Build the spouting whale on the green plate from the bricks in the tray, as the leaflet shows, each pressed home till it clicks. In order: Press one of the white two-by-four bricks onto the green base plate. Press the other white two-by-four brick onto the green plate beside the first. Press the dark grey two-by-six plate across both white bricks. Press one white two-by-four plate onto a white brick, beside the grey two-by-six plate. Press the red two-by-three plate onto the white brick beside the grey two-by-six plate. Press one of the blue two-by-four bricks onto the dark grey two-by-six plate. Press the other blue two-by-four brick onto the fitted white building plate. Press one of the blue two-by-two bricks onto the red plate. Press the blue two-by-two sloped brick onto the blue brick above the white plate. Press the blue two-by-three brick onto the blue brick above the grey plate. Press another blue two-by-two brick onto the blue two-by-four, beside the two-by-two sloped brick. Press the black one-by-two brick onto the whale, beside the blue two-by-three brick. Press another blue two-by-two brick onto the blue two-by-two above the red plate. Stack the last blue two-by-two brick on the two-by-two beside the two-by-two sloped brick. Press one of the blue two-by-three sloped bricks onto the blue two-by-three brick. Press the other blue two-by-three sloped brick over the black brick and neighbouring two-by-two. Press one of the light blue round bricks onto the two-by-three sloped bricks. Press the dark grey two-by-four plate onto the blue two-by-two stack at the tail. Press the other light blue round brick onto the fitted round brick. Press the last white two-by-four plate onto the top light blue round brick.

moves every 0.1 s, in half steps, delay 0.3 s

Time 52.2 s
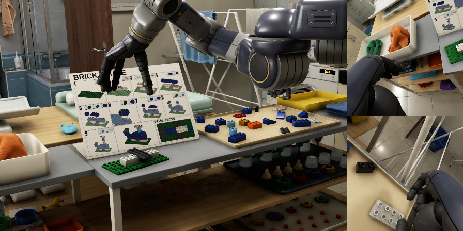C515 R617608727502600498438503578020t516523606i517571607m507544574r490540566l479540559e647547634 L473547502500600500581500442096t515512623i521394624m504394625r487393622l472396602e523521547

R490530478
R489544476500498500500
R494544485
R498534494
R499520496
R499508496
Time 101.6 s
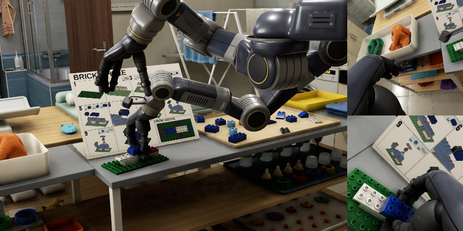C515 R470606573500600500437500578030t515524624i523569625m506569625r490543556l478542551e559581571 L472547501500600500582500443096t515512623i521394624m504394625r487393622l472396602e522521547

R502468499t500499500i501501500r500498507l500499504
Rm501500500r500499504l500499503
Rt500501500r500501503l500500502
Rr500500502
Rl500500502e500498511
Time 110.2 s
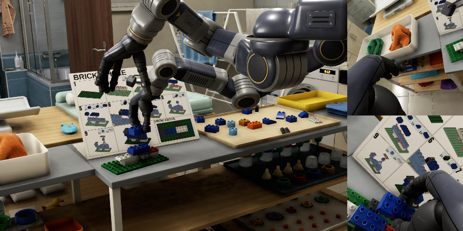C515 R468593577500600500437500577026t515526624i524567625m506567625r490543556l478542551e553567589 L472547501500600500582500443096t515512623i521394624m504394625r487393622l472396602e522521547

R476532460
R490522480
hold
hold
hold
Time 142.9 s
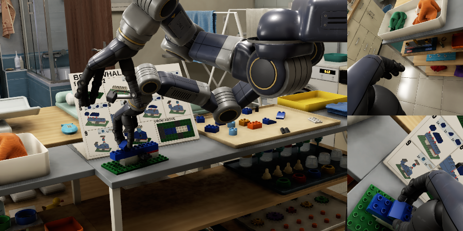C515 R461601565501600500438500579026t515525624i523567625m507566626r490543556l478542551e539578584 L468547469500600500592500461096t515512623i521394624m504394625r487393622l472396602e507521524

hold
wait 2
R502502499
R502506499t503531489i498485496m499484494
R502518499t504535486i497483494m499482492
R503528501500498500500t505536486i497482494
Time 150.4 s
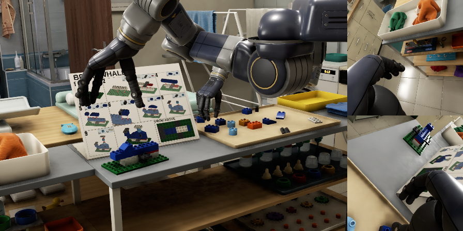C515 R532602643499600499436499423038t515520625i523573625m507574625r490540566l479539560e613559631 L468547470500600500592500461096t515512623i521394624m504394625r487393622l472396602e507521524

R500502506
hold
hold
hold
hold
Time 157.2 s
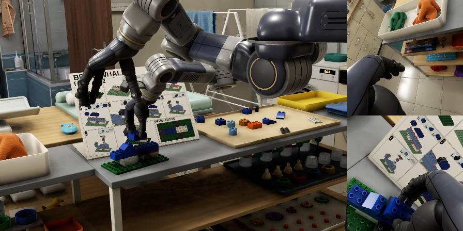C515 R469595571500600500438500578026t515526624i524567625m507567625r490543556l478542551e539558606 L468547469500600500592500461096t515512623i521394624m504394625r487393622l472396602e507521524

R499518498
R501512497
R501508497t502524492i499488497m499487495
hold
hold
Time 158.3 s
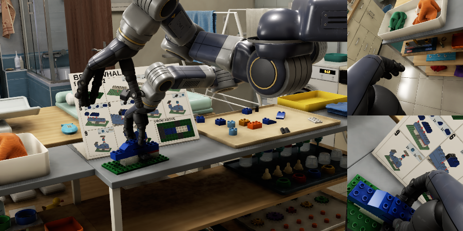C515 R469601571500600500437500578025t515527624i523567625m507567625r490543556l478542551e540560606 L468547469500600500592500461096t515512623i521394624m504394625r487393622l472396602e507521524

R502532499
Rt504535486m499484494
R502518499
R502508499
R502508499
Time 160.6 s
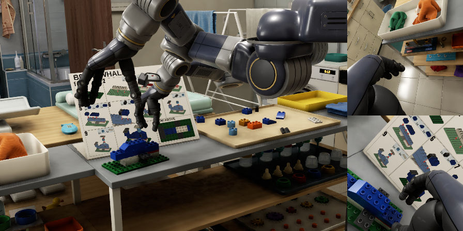C515 R486590580499600500425499566038t515520624i523573625m506573625r490541562l478540557e555559621 L468547469500600500592500461096t515512623i521394624m504394625r487393622l472396602e507521524

R589510567500468500500r500500502e664512533
R587510572500468500500e673504512
R583510578500468500500r500499501
R577510585502468499500r500499501l501499501
R570510589502466499500
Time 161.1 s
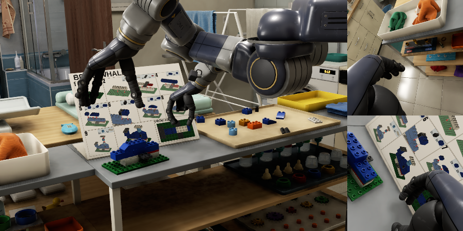C515 R509593595499600500410499543038t515520624i523573625m506573625r490541565l478540559e598562632 L468547470500600500592500461096t515512623i521394624m504394625r487393622l472396602e507521524

R563510594499466498500
R555508597500468500500
R550508599500466500500
R544510601502466499500
R539510603502466499500e501494502
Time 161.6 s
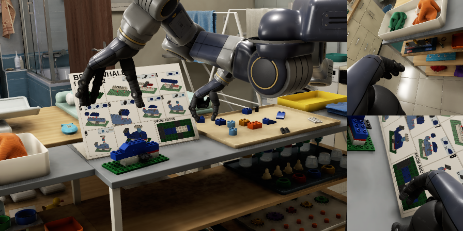C515 R528596619500600499401500513038t515520624i523573625m506573625r490540566l479539560e632559622 L468547470500600500592500461096t515512623i521394624m504394625r487393622l472396602e507521524

R532510603500466500500e482492515
R524510604500466500500e465492526
R518510606503466501500e449488534
R514510606503466501500e434482540
R510512601502468499500e421480540
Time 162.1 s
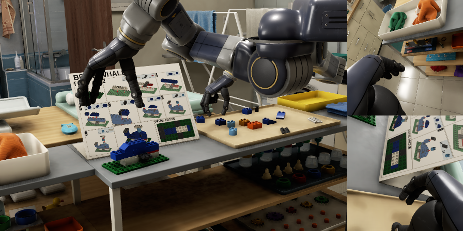C515 R539599647500600499402499482038t515520624i523573625m506573625r490540566l479539560e631558624 L468547470500600500592500461096t515512623i521394624m504394625r487393622l472396602e507521524

R506516585502474499500e422478536
R503516565502480499500
R503510535
hold
R504498499502500499500
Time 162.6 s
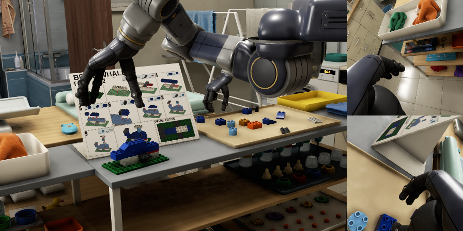C515 R541603674499600499411499455038t515520624i523573625m506573625r490540566l479539560e613552633 L468547470500600500592500461096t515512623i521394624m504394625r487393622l472396602e507521524

hold
hold
R501500497
hold
hold
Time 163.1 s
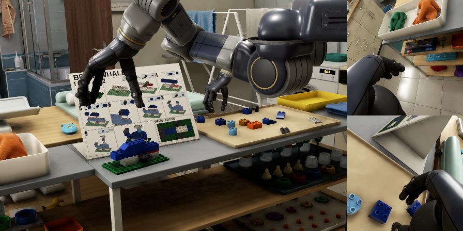C515 R541604677500600499412500453038t515520624i523573625m506573625r490540566l479539560e611552634 L468547470500600500592500461096t515512623i521394624m504394625r487393622l472396602e507521524

hold
R500500496
hold
R501498497
hold
R507506491
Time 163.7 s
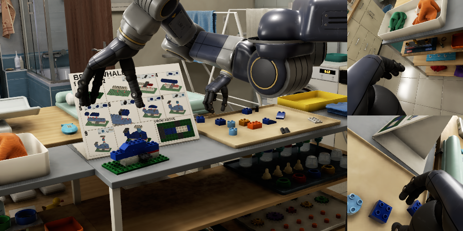C515 R541604677500600499412500453038t515520624i523573625m506573625r490540566l479539560e611552634 L468547470500600500592500461096t515512623i521394624m504394625r487393622l472396602e507521524

R516520479
R519530476503498501500
R512536487
R504532494500500500500
R499522498
R499510498
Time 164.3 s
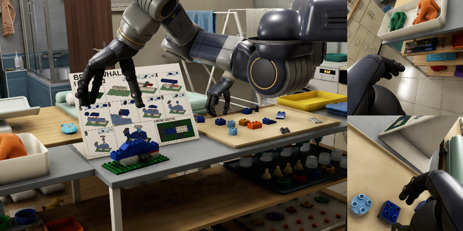C515 R544609673499600501412500452038t515520624i523573625m506573625r490540566l479539560e615557631 L468547470500600500592500461096t515512623i521394624m504394625r487393622l472396602e507521524

hold
hold
hold
hold
hold
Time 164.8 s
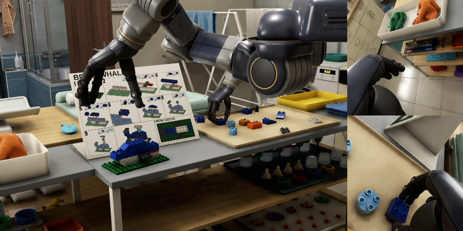C515 R544614673500600500412500452038t515520624i523573625m506573625r490540566l479539560e614558631 L468547470500600500592500461096t515512623i521394624m504394625r487393622l472396602e507521524

R499496498
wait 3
Rt500505500i500493500m500496500
R501496497500498500500i500491500
R501494497i500497500
R501488497500502500500t500499500m500496500
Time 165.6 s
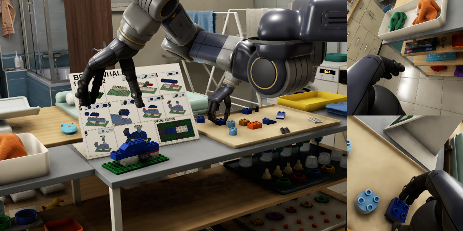C515 R544613673500600500412500452038t515520624i523573625m506573625r490540566l479539560e614558631 L468547470500600500592500461096t515512623i521394624m504394625r487393622l472396602e507521524

R501466497i500502500
R501444491m500499500e512476504
R496442461500506500500t501514497i500495499m500497498r500500499l500500499e535480496
R490454429500512500500t503528492i499488497m499491496r500500497l500500497e553498482
R486470405500520500500t504535487i498484495m499485493l501500497e560512471
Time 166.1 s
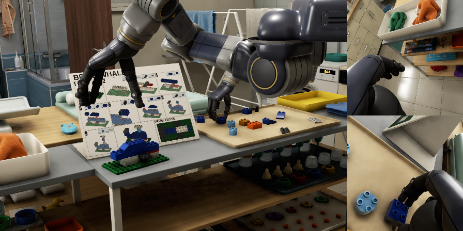C515 R544608673500600500412500453031t515522624i524569625m506567625r490540566l479539560e616555631 L468547470500600500592500461096t515512623i521394624m504394625r487393622l472396602e507521524

R482480394500526500500t503531488i498484495m499484493r500500497e556516468
R476484391500528500500t503531488i498483494m499483493r500500497l501501497e547512472
R470486392500528500500i498482495e535508478
R466486393498528501500r500500497e520504486
R463486394498528501500i498483495m500484494r500500497l500500498e507498497
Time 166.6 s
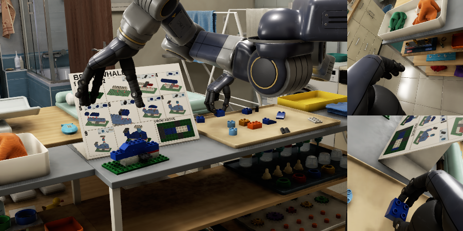C515 R540599652500600501405501468025t515527624i524568625m506568624r490540563l479539557e631557624 L468547470500600500592500461096t515512623i521394624m504394625r487393622l472396602e507521524

R460486398498528501500t502530489i498484495l500500498e493490509
R456486399498528501500t502528490i498485495m500486495r500501498l500500498e473492519
R450486401500528500500t502526491i498486496r500501498l500501498
R445486405501530502500t502525492i498487496m500487495
R442486408498530501500t502524492i499488496r499501499
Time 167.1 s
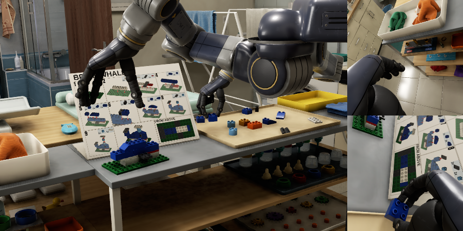C515 R530596624500600500400500494025t515526624i524567625m506567624r490540559l479540553e631556625 L468547470500600500592500461096t515512623i521394624m504394625r487393622l472396602e507521524

R438486410498530501500t502523493m500488496l500501499
R434486414500530500500r499502499e352500526
R429486418500530500500e340494513
R426486421501530502500e335492493
R422486423501530502500e339492475
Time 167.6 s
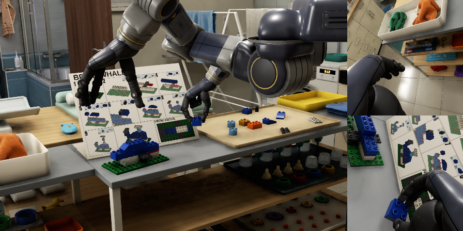C515 R514593599500600500402500521026t515526624i524566625m507567625r490541557l478541551e602557634 L468547470500600500592500461096t515512623i521394624m504394625r487393622l472396602e507521524

R419486426500528500500t502526492e347488457
R416490429500528500500e359486442
R413494434500528500500e373488430
R410498437500528500500t502526491i498488497m499487495e391488426
R408498443501528502500e403484419
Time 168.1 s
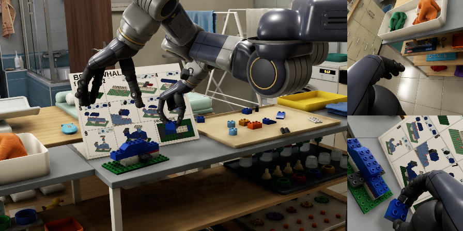C515 R492589580500600501411500547026t515526624i524566625m507567625r490543556l478542551e560554626 L468547470500600500592500461096t515512623i521394624m504394625r487393622l472396602e507521524

R408500447501528502500e414484413
R410506453499528503500e425486408
R414514459499526503500e438488410
R430524468501522502500t503524492m499488495
R452530480501516502500
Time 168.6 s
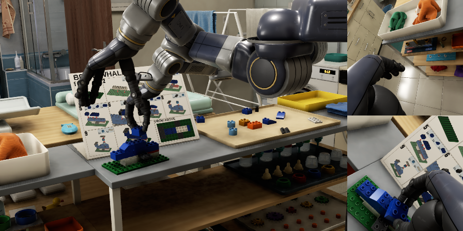C515 R466589564501600500427500569026t514526624i524567625m507567625r490543556l478542551e534550603 L468547469500600500592500461096t515512623i521394624m504394625r487393622l472396602e507521524

R478522491
hold
R503500501
R503498501
R503500501
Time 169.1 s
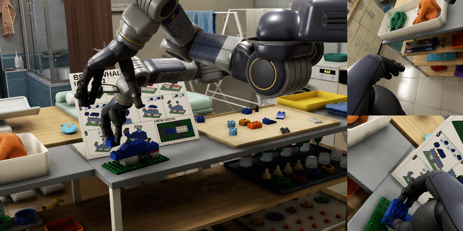C515 R452595558500600500439500579026t515526624i524567625m506567625r490543556l478542551e527550590 L468547469500600500592500461096t515512623i521394624m504394625r487393622l472396602e507521524

R501512502495502508500
R501522504490504514500
R504522505
R503516503497502503500
R502512499
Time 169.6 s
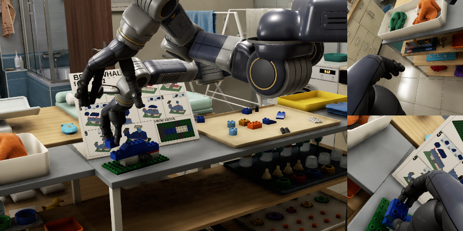C515 R452598559495600497440499580026t515526624i524567625m506567625r490543556l478542551e529552593 L468547469500600500592500461096t515512623i521394624m504394625r487393622l472396602e507521524

R502508499
hold
hold
R503500503t502529490i498485495m499486495
Rt503532488i498484495m499485494
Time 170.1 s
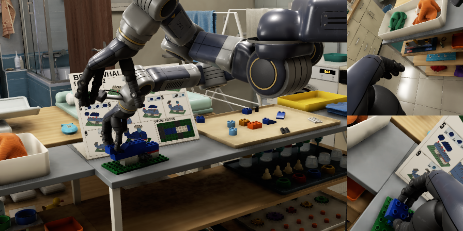C515 R452601559493600496440499580026t515526624i524567625m506567625r490543556l478542551e530554593 L468547469500600500592500461096t515512623i521394624m504394625r487393622l472396602e507521524

R503502501
R502504499
R503510501499500503500
R504516500497500503500
R504514500497500503500
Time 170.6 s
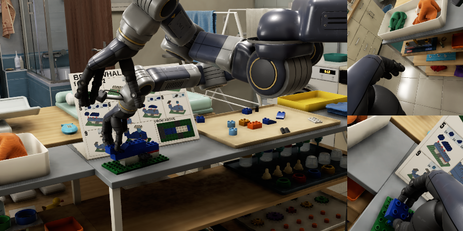C515 R452601559493600496440499580025t515526624i524566625m506567625r490543556l478542551e530555593 L468547469500600500592500461096t515512623i521394624m504394625r487393622l472396602e507521524

R503510501
R503506501
R503500501e498494501
Re499492503
hold
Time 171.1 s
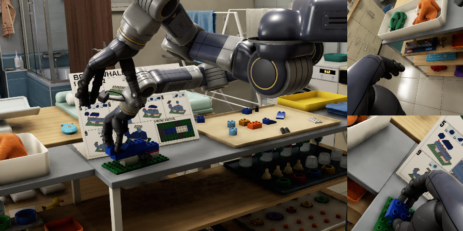C515 R452602559491599494440499580025t515526624i524566625m506566624r490543556l478542551e531556594 L468547469500600500592500461096t515512623i521394624m504394625r487393622l472396602e507521524

hold
Rt501525491i498488496m500489496
Rt500509498i499496499m500496499
Rt500499500i500501500m500501500
R504498499t500498500i500502500m500502500
R504496499t500497500i500503500m500503500
R502490499t500496500i500504500m500504500
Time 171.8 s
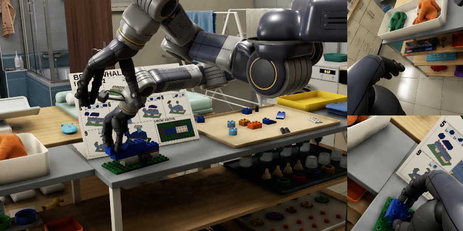C515 R452601559491599494440499580028t515524624i523567625m506567624r490543556l478542551e531555595 L468547469500600500592500461096t515512623i521394624m504394625r487393622l472396602e507521524

R500466500t500496500i500505500m500505500r500500503l500499504
R500448500t500498500i500503500m500503500r500499504l500499503
R502460499m500501501r500498507l501498506
Rr500499504l500499503
Rr500501503
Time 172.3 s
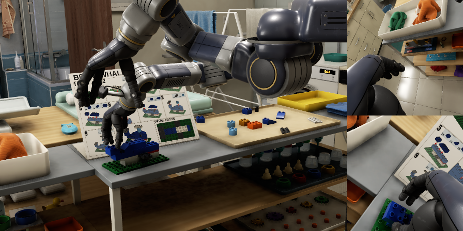C515 R452594559491599494440499580038t515520624i523573625m506573625r490542559l478541554e530552595 L468547469500600500592500461096t515512623i521394624m504394625r487393622l472396602e507521524

Rr500500502l500500502
Rr500500502
hold
R503498501r500500502l501500502
R503500503
Rr500499501
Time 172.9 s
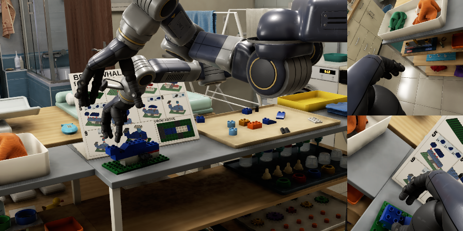C515 R452594559491599494440499580038t515520624i523573625m506573625r490541565l478539558e530552595 L468547469500600500592500461096t515512623i521394624m504394625r487393622l472396602e507521524

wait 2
Ri500502501
Rt500493501i499510502m499491495
Rt500481502i496521502m499475477
Rt500473500i495526499m500474462
Rt500475497i494522496m500482458
Rt501485497i498512497
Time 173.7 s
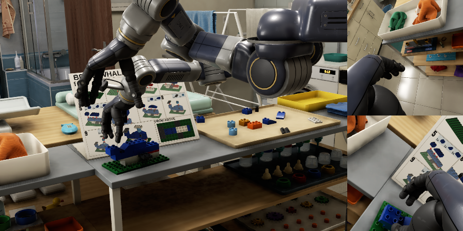C515 R452594560491599494440499580045t515513626i522584628m506562618r490540566l479539559e530552595 L468547469500600500592500461096t515512623i521394624m504394625r487393622l472396602e507521524

Ri497505498m501498490
Rm501500495
hold
R517492506500502500500t500509501i499492501m500500497
R541484519500504500500t499516501i499489501
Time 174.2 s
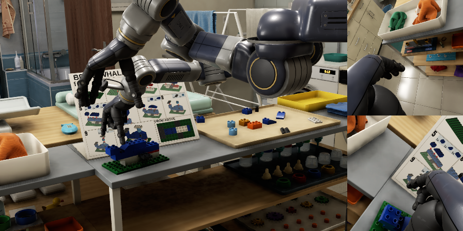C515 R452594560491599494440499580071t515488623i516605624m506543577r490540566l479539559e530552595 L468547469500600500592500461096t515512623i521394624m504394625r487393622l472396602e507521524

R566482535500508500500t500515501i500486501e529504549
R586484547500510500500t500512500i500486500e540508560
R596490552501512497500t500513500i500486500e548516561
R599498555501512497500t500514500i500487500e553518557
R598500557501512497500t500513500i500488500e560514559
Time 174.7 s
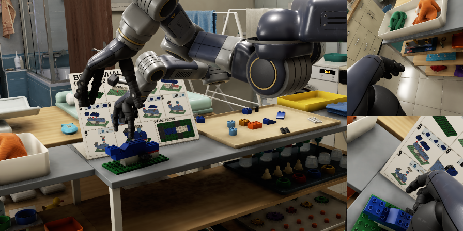C515 R465590566490599495444499583047t515504624i515590625m506543574r490540566l479539559e536553605 L468547469500600500592500461096t515512623i521394624m504394625r487393622l472396602e507521524

R597500560501514497500t500503500i500496500e562490564
R593500561501514497500t501513498i502486498m500500498r500500498l500500498e564460568
R592502564500512496500t500502500i500497500m500500501r500500501l500499500e571442570
R593506566500512496500t500499500i499500500m500500501r500500501e580432566
R592506568501514497500t500509498i500491498m500500499r500500499l501500500e588428559
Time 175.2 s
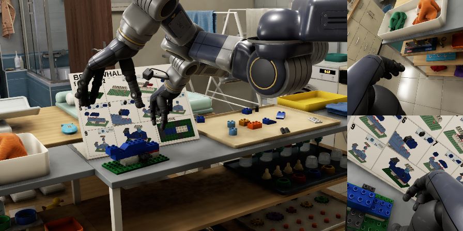C515 R491590582491600497455499589024t515519624i516574625m506543574r490540565l479539559e553552622 L468547470500600500592500461096t515512623i521394624m504394625r487393622l472396602e507521524

R591506571501514497500t500499500i500501500m500501500r501500500l501500500e596452545
R589506571500512496500i500502501r500500501e610480538
R584506571499512496500m500500501r500500501l500500501e617490527
R581506574501512497500e624492518
R580506577502512499500e627490504
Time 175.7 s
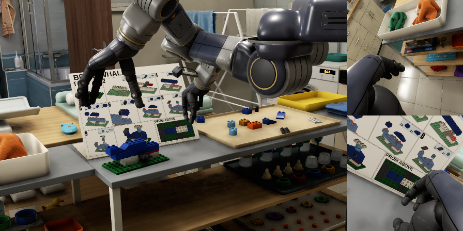C515 R518592603493600498467500594020t515522624i515571625m506544574r490540566l479539559e579539636 L468547470500600500592500461096t515512623i521394624m504394625r487393622l472396602e507521524

R578506577501514497500e628488495
R577504580501514497500e623486480
R575504581501512497500e625484470
R574506583501512497500e614482462
R572506584502514499500e597486457
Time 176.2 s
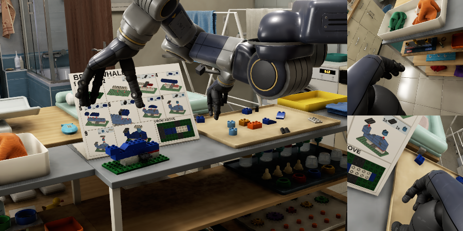C515 R537594622494600499477500597022t515521624i515572626m506544574r490540566l479539560e614535636 L468547470500600500592500461096t515512623i521394624m504394625r487393622l472396602e507521524

R568506585502514499500e586488455
R567504588499512498500e569490455
R565504589499512498500e554490461
R562504590502512499500e539492468
R560504591502514499500e529494476
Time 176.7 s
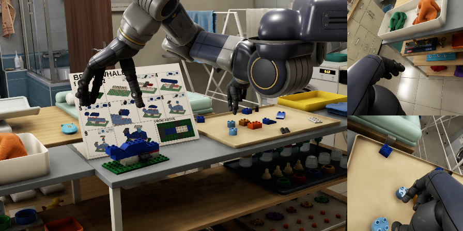C515 R556596646496600499489500599022t515521624i515572626m506544574r490540566l479539560e640532623 L468547470500600500592500461096t515512623i521394624m504394625r487393622l472396602e507521524

R558504593501514497500e518500485
R557504594501512497500e508504493
R553504596502512499500e500502500
R551504596502512499500e492504507
R549506597501512497500e484508515
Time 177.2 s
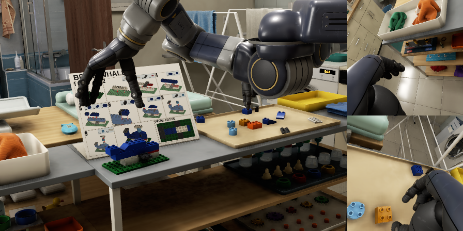C515 R573598672498600499500501600022t515521624i515572626m506544574r490540566l479539560e647531617 L468547470500600500592500461096t515512623i521394624m504394625r487393622l472396602e507521524

R545504598502514499500e474506522
R544504599502514499500
R543506597501512497500
R540506596501512497500e456518531
R533508588502512499500e452524531
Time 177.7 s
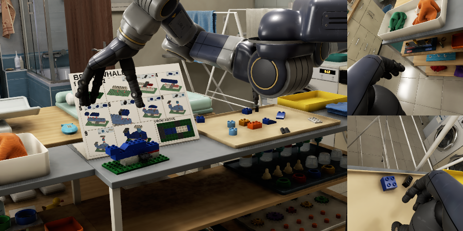C515 R586600699499600500513500599022t515521624i515572626m506544574r490540566l479539560e642532621 L468547470500600500592500461096t515512623i521394624m504394625r487393622l472396602e507521524

R524514570502510499500
R516516543
R508508516
hold
hold
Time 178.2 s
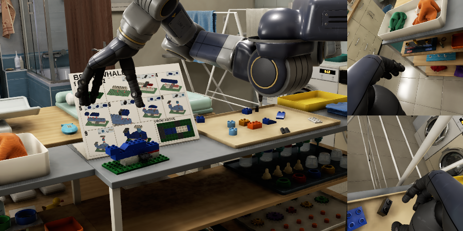C515 R594604721500600500521500598022t515521624i515572626m506544574r490540566l479539560e631538628 L468547470500600500592500461096t515512623i521394624m504394625r487393622l472396602e507521524

hold
hold
hold
R497498497
hold
hold
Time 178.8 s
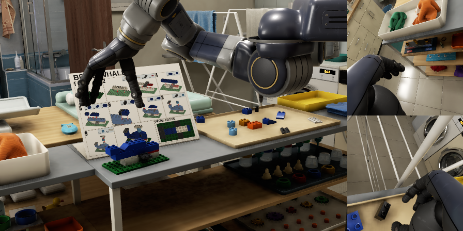C515 R594603721500600500521500598022t515521624i515572626m506544574r490540566l479539560e631538629 L468547470500600500592500461096t515512623i521394624m504394625r487393622l472396602e507521524

hold
R485510501
R474524505
R480534503
R494534500500498500500
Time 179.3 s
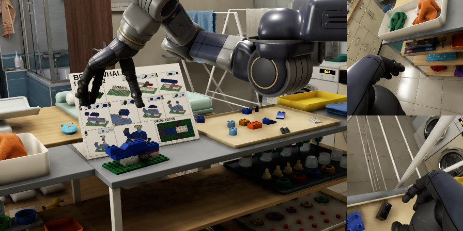C515 R594604721500600500521500598022t515521624i515572626m506544574r490540566l479539560e630539629 L468547470500600500592500461096t515512623i521394624m504394625r487393622l472396602e507521524

R499526498
R503514497500500500500
hold
hold
hold
